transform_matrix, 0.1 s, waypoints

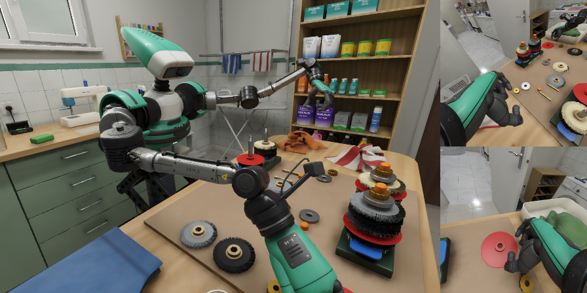R 762 -424 59, 32 27 -91, 64 -77 0, 23, tips 16 20 106, 16 74 107, 6 44 74, -10 40 66, -21 39 59. L 644 222 231, -23 -36 -91, -83 55 -1, 24, tips 16 -20 107, 16 -74 108, 6 -43 74, -10 -40 66, -21 -39 60. Base. Camera 734 -709 413, -46 82 -35, 88 48 -3
right matrix: 0.696 0.642 0.322 0.762 0.582 -0.767 0.271 -0.424 0.420 -0.002 -0.907 0.059; gripper: 0.023; thumb: 0.016 0.020 0.106; index: 0.016 0.074 0.107; middle: 0.006 0.044 0.074; ring: -0.010 0.040 0.066; little: -0.021 0.039 0.059
left matrix: -0.507 -0.832 -0.226 0.644 -0.751 0.555 -0.357 0.222 0.423 -0.011 -0.906 0.231; gripper: 0.024; thumb: 0.016 -0.020 0.107; index: 0.016 -0.074 0.108; middle: 0.006 -0.043 0.074; ring: -0.010 -0.040 0.066; little: -0.021 -0.039 0.060
base: 0.000 0.000 0.000

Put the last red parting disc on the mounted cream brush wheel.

right matrix: 0.686 0.653 0.320 0.773 0.596 -0.757 0.268 -0.413 0.417 0.007 -0.909 0.047; gripper: 0.024; thumb: 0.016 0.020 0.107; index: 0.016 0.074 0.108; little: -0.021 0.038 0.058
left matrix: -0.505 -0.830 -0.235 0.644 -0.752 0.558 -0.352 0.222 0.423 -0.001 -0.906 0.230; thumb: 0.017 -0.020 0.107; middle: 0.006 -0.044 0.073
